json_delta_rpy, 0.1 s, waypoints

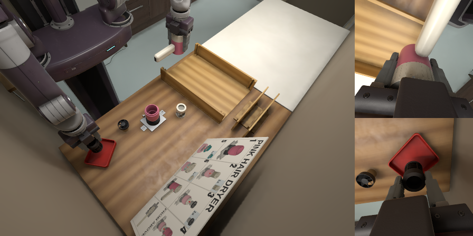R 391 -221 954, -1 0 -100, 0 -100 0, 42. L 334 284 1054, 0 1 -100, -98 -19 0, 58. Base. Camera 752 -204 1551, -31 39 -87, 73 68 5

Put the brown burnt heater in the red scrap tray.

{"right": {"position": {"x": -1.4, "y": 1.5, "z": -36.0}, "rotation": {"roll": 0.0, "pitch": -0.4, "yaw": -0.1}, "grip": 0.39}, "left": {"position": {"x": -0.4, "y": 0.7, "z": -0.2}, "rotation": {"roll": -0.1, "pitch": -0.2, "yaw": 0.0}, "grip": 0.51}, "base": {"forward": 0.2, "left": 0.0, "turn_left": 0.0}}
